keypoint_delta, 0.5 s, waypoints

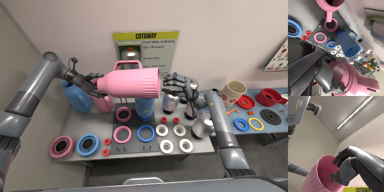R 97 407 365, -99 -2 12, 2 -100 0, 29, tips 17 24 123, 26 70 125, 6 70 125, -15 69 121. L -193 437 413, 98 -18 -11, -16 -97 17, 75, tips 17 -3 124, 28 -92 125, 6 -96 124, -16 -88 121. Base. Camera 869, 0 79 61, 100 0 0

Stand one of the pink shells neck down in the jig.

R461512502500533502502463502t500479500i502519500m500520500r499517500 L500500500502514497498485502t503458493i498525499m500515499r500506500 B500500500
